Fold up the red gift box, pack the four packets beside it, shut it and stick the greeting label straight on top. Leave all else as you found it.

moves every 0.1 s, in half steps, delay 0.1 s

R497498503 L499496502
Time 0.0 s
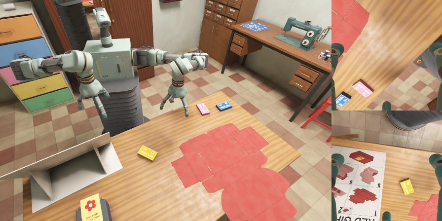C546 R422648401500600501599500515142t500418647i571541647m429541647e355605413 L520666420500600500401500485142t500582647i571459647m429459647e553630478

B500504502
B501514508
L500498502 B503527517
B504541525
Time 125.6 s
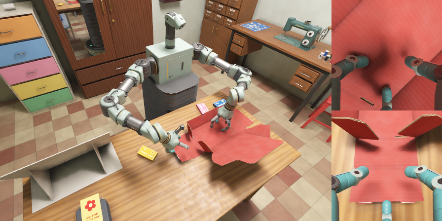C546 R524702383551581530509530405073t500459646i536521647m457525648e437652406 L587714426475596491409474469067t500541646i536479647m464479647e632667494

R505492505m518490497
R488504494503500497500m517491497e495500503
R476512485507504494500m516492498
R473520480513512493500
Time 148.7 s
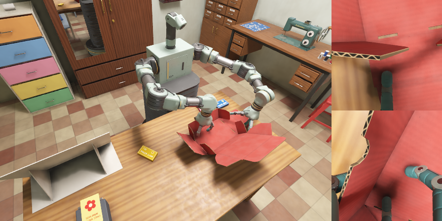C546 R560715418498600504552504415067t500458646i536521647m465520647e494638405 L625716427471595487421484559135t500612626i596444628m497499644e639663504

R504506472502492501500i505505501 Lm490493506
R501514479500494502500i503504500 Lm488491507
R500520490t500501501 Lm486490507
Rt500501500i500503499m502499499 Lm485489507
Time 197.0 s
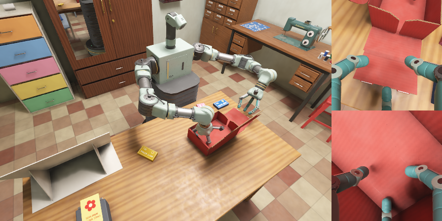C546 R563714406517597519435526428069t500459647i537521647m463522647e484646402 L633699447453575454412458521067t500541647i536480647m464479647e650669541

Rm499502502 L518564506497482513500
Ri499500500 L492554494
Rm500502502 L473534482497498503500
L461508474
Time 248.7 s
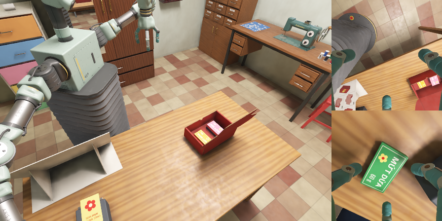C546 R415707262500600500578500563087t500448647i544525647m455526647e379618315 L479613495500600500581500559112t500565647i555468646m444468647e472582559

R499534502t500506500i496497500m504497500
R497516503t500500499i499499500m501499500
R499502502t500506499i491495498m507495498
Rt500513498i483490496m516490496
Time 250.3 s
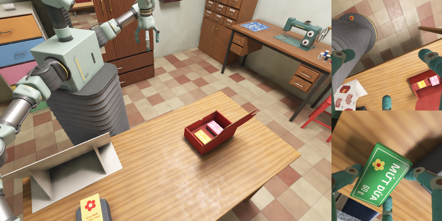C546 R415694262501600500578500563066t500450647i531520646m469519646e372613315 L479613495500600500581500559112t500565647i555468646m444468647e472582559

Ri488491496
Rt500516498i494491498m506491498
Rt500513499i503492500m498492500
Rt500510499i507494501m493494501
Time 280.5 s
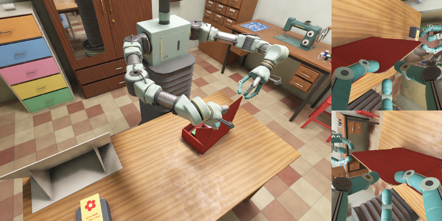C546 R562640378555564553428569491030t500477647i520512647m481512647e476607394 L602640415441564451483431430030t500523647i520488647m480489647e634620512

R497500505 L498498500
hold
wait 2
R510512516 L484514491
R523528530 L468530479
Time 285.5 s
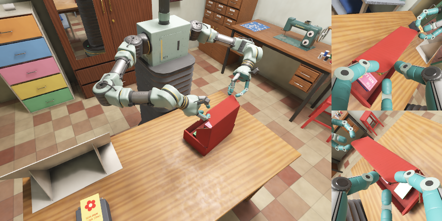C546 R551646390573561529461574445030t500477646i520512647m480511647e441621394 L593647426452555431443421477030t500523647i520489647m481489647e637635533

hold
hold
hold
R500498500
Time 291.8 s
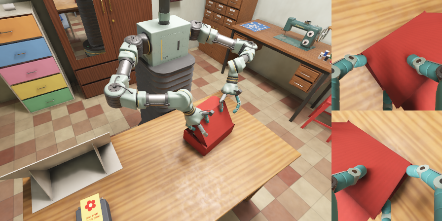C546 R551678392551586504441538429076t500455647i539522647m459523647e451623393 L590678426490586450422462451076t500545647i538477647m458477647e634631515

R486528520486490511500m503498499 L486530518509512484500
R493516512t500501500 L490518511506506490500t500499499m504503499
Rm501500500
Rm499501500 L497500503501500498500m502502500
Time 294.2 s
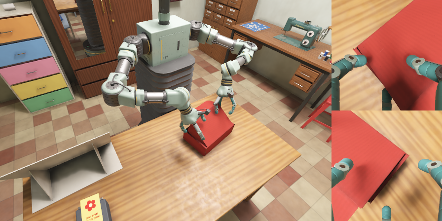C546 R545677391542591497437526426117t500432647i557533647m443533647e450618393 L588684429496589454415473455073t500544646i538477647m461478647e633631512

R520448579515564538500
R542488591515564538500 Lt500501500m499501500
R557524598514560536500
R562540592512554534500
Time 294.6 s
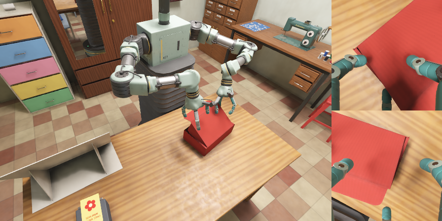C546 R546668401520598494412515455118t500433647i558533647m442533647e465607393 L588684429496589454415473455073t500544646i538477647m461478646e633631512

R550550566513538528500
R533554537511522520500
R517554510511510512500 Lt500500501m500499501
R508548498508504508500 L498494500
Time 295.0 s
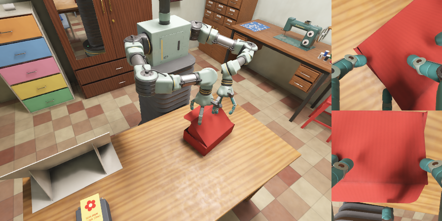C546 R554675414502600498402501479118t500433647i558533647m442533647e485609396 L588684429495589454415473455074t500545646i538477647m461478646e633631512

R503532495 L514484499m501499500
R500514498 L535474492
R498504500502500500500 L555472463503508497500
L561482428509518496500
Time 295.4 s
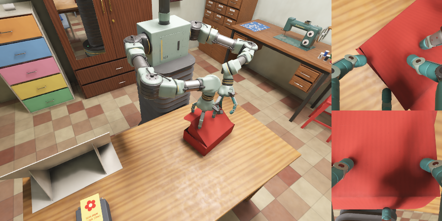C546 R555682413498600501402498481119t500433647i558533647m441534646e489613397 L590682429496589455415473455074t500545647i538477647m461477647e633630513

Rm501500500 L557500392515528492500
Ri499500500 L544518371517534492500
Rm501499500 L515538363518538490500
L492552366518538490500
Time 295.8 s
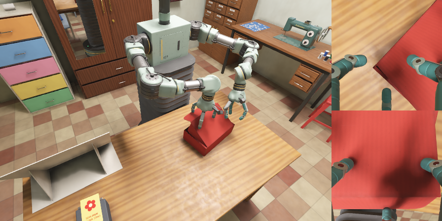C546 R556682413498600502402498481120t500433647i559534647m441534646e489614397 L600682415493592462409478465074t500545647i538477647m461477647e630626503

Rm502499500 L473558383516536490500
Ri498500500 L466558399514532491500
R497498503 L464556426512526491500
Rm502499501 L464556461509518494500
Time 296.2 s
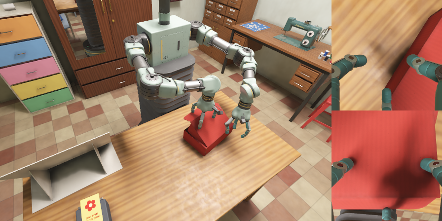C546 R556682413498600502402498481119t500433647i559533646m441534646e489614397 L598691394490596473403485483074t500545647i538477647m461477647e613626480

L466554494505512497500
L471548515
L478534521500502498500
L488520517
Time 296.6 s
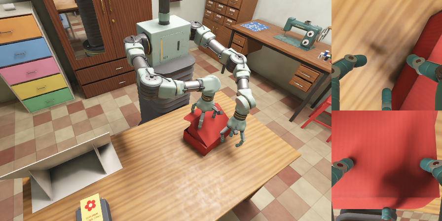C546 R555682413498600502402498481119t500432647i559533646m441533647e488614397 L593700389490597479401488491074t500545647i538477647m461477647e603630472

Rt500501499m502500500
Ri498501501 L497500505
Lt500500499
Rt500500501
hold
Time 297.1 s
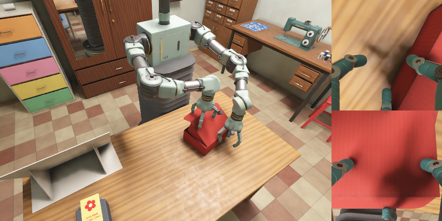C546 R555682413498600502402498481118t500433646i558534647m443534647e488613397 L592703391491597478401489491073t500544646i538477647m461477647e604632473

R505502495492500494500 Lt500501500
R513506485485500487500
R524518472484500485500 Lt500502500
R532526462i501500500m502499501
R536532459500500498500
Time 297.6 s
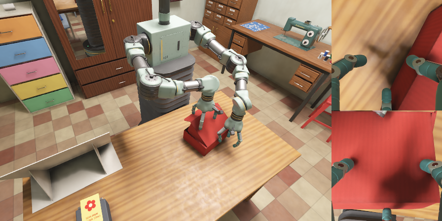C546 R557683411503600496402502481119t500433647i557534647m440535646e488614397 L592703391491597478401489491073t500544646i538477647m461477647e604632473

R534528459505500505500m505497502 Lt500502501
R524518472508500506500m507495502 Lt500503501
R513510485503500503500m509494502
R501508498495500497500m511493502
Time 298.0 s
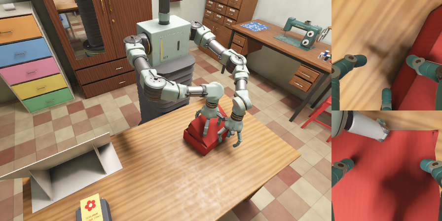C546 R563688405501600498402501481123t500433647i558534647m436537646e493617399 L592703391491597478401489491073t500544647i538477647m461477647e604632473

R495514505488500491500m512493502
R490520511485500487500m512493502
R488524517484500485500t500499500m508495502
R484526520487500487500t500503500i495497501m508495502
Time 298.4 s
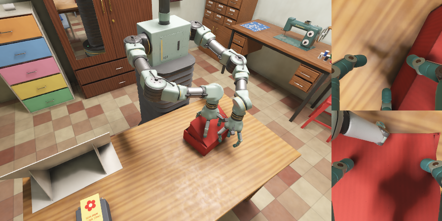C546 R563690405504600494402503481121t500433647i558534647m439535646e492618399 L592703391491597478401489491073t500545647i538477647m461477647e604632473

R483526522487500489500t500507501i489494501m512493502 Lt500503500
R486522520t500509501i487494501m513493502
hold
Rt500509501i488496501m509494501
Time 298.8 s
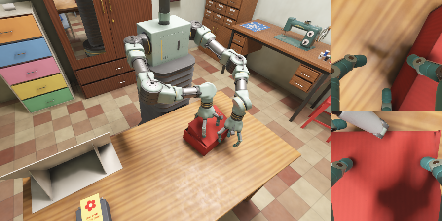C546 R561693406512598485402509481120t500432647i560532647m442533647e487621397 L591703391491597478401489491074t500546647i538477647m461477647e604632473

Rt500507501i490497502m506496501 Lt500501500
Ri491498501m504497500
Rt500505500i493499501m503498500 Lt500500499
R491506512508498506500t500503500i495500501m501499500
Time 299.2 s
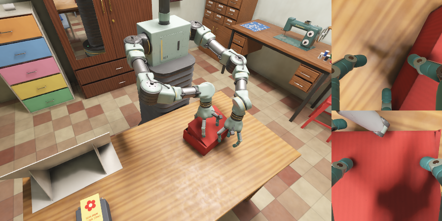C546 R561694407513598484402510481118t500432647i560531646m444533647e487621397 L591703391491597478401489491075t500547647i538477647m461477647e604632473

R488504517515498513500i495501501m501499500 Lt500499500
R483500522521498518500t500502501i496501501
R481498523526498523500i495502501m503498500
R476498528526498523500t500504501i493501501m505497501 Lt500499500
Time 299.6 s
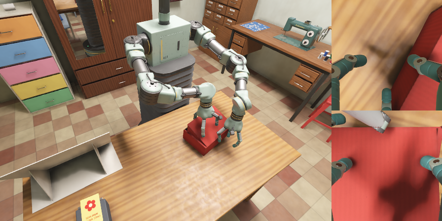C546 R560694408509599489402507481123t500431646i562531646m440535646e488621397 L591703391491597478401489491074t500546646i538477647m461477647e604632473

R473504533523500521500t500507501i490499501m507496501
R468506538518500516500m505497501
R465512543513500511500i494498501
R465514543510500508500t500501500i498500501m500499500
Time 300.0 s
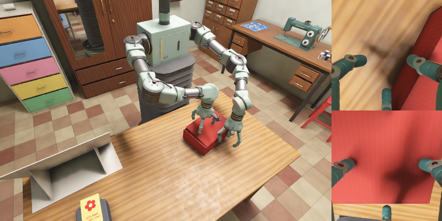C546 R556694413498600501402498481112t500435647i556531647m446531647e489621398 L592703391491597478401489491074t500545646i538477647m461477647e604632473

R466516539510500506500m498501500
R472512531508500506500t500499500i500501500
Rt500497499i502503499m495503499
R491504512
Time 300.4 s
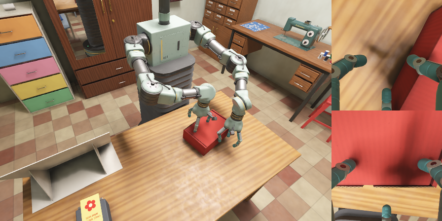C546 R551696418495600506402496481112t500436647i557530647m446531648e488622398 L591703391491597478401489491074t500545646i538477647m461477647e604632473

Rt500497500i501504500m497502499
Rt500498500i500504500
hold
R499498502500500500500
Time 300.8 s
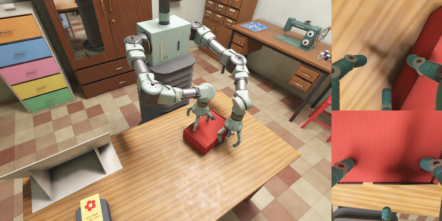C546 R550696419494600506402495480119t500433647i559533646m442533647e488623398 L591703391491597478401489491074t500545646i538477647m461477647e604632473

Ri499503501
hold
Rt500499500i499500501
R499498502i499499500
Rt500501500
R495500505502500501500t500501500i499499500 L501498504
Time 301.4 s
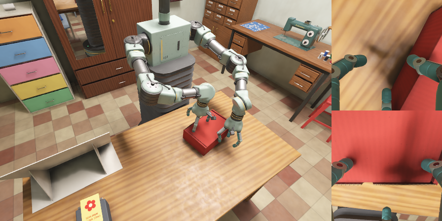C546 R550696419494600506402495480120t500432646i558535647m442534647e488622398 L591703391491597478401489491074t500545646i538477647m461477647e604632473

R493502506504502501500i499498500
hold
R495502505
hold
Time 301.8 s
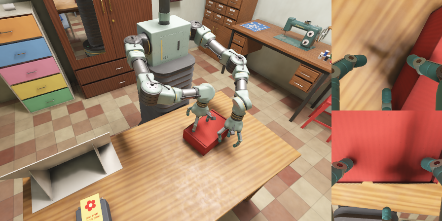C546 R550696419494600507402495481120t500433646i560533646m442534647e487623397 L592703391491597478401489491074t500545646i538477647m461477647e604632473

hold
R497474505t500505500i493497501m505497500 L507480494t500495500i496503499m504503500
R495444503502498500500t500512500i487494500m511494500 L513460487t500488500i490507499m510506500
R483410498499490494500i488494500m511494500 L524424488t500488500i490506500m510506500
R463394492495480487500t500508500i489494500m511494500 L526398498499498502500t500488500i490506500m510506500
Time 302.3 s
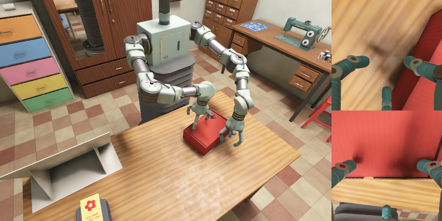C546 R550692420494600507402495481103t500440646i551529646m449530647e487621397 L593700390491597478401489491060t500537647i533481646m467481647e604631473

R433396487489464478500t500504500i489494500m511494500 L527382512496492509500t500488500i490506500m510506500
R412406481485452471500t500504500i489494500m511494500 L521386520490484519500t500498499i496502499m504502499
R397416479482442465500t500506500i489494500m510494500 L509416522485470534500t500489496i486508494m515508494
R394420475481440463500t500508500i496498500m504497500 L499450521478458546500t500496500i496502500m504502500
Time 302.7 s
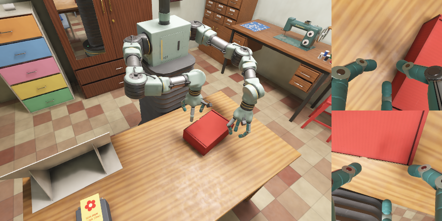C546 R539675417506600501408506461080t500447646i539523646m461523647e474610394 L597682391486596475402483487038t500527646i523487646m477486646e609621475

R394420475481440463500t500511500i496498500m504497500 L490478519476450555500t500491498i490506497m510506497
R393422473481440463500t500512500i497498500m503498500 L490488517472448558500t500503502i503498503m497499503
R393422473482442465500t500509499i486492497m514492497 L490488517472448558500t500497499i495503498m505503498
R393422473485448469500t500502500i498499500m502499500 L488490517470448558500t500490496i487507494m513508494
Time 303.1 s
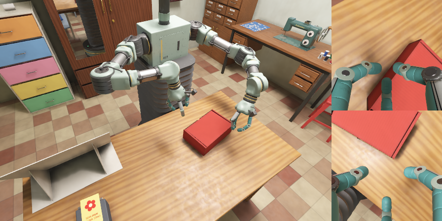C546 R522662412528596496430518431063t500460646i534520646m466519647e443604394 L596678393469584455419452466024t500521645i517490645m483490645e620628488

R406430477489464478500t500506499i494496499m507496499 L486488518471448560500t500501502i503498502m497498502
R424442483493480489500t500500501i505503501m495503501 L485490516471446560500t500505503e507608583
R455462490497492497500i504502501 L487490515471446560500
L487492515472446558500
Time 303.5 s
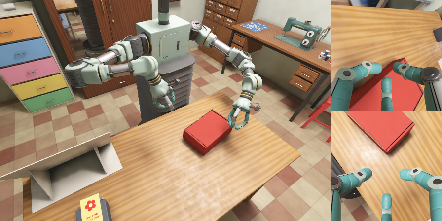C546 R507651407541591497448521417053t500464646i529517646m471517646e415604404 L593675394462563432452424457024t500521646i517490646m483490646e625643502

L485492516472448558500t500501500m498499500
R500498502 L483492514472448558500
L480492513472450558500
L480490513473452553500
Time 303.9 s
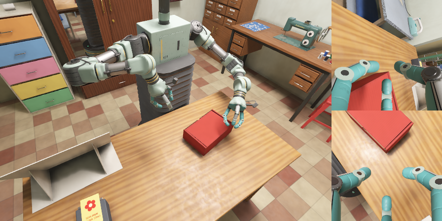C546 R506650407540591497448521417059t500462647i532519647m468518646e412603405 L591674396469539413493408462029t500523647i520489647m480489647e621661514

L484492512477460544500
L490494509483470533500
L495496505
hold
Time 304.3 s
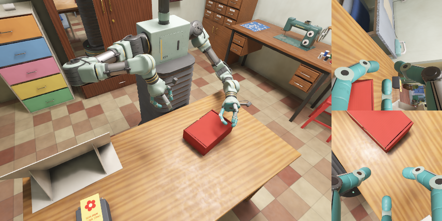C546 R506650407540591497448521417059t500462647i532519647m468519646e413603405 L589672397481521404523406475030t500523647i520489647m480488647e608678521

L500496502499498502500
hold
hold
B500499500
B499493496
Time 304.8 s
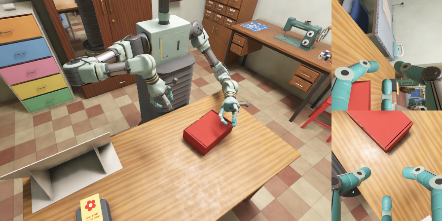C546 R506650407540591497448520417059t500462647i532519647m468519646e413603405 L589672397483520404525406476030t500523647i520489647m480488647e605681521

B498481489
B496467480
B494455473
B493446468
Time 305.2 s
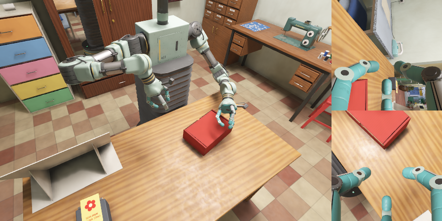C546 R499650405539592496446520418059t500462647i532519647m468519646e404603405 L581673392480519404525406476030t500523647i520489647m480488647e599681515

B492440465
B492439464
B492443466
B493450470
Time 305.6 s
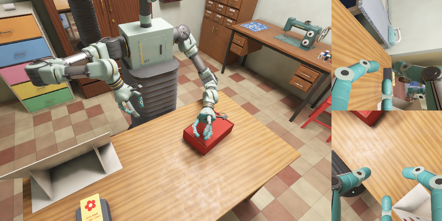C546 R464650394540591493438521424059t500462647i532519647m468519646e372603404 L545672374471520406522406473030t500523647i520489647m480488647e577681496

B495460476
B497473483
B499487491
B501491494
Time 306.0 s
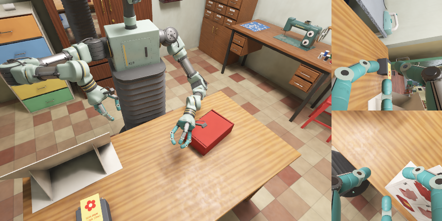C546 R440650390540591490433521428059t500462647i532519647m468519646e350603406 L519672364465520409520406472030t500523647i520489647m480488647e560681483

B503483490
B506469481
L481496496500500498500 B508456472
B509446466
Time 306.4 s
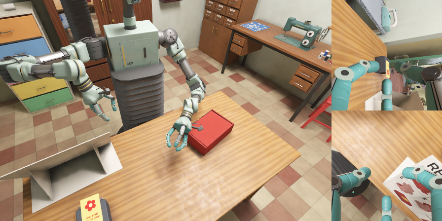C546 R434649388538592488431519430059t500462647i532519647m468519646e340603406 L513672360462519410520406472030t500523647i520489647m480488647e554681476

B510440463
B510439463
B509443465
B508451469
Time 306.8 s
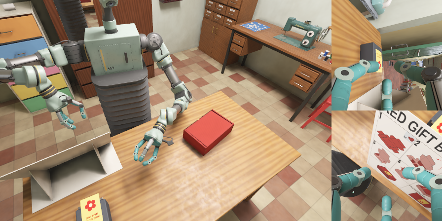C546 R399651377538591485424521438059t500462647i532519647m468519646e311603406 L474672341453520414516406470030t500523647i520489647m480488647e530681454

B507462475
B505474483
hold
hold
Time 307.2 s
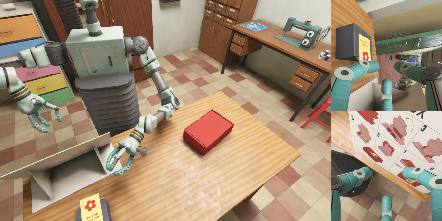C546 R376650373537591482420521443059t500462647i532519647m468519646e291603407 L449672332447520417514406469030t500523647i520489647m480488647e513681441

hold
hold
hold
hold
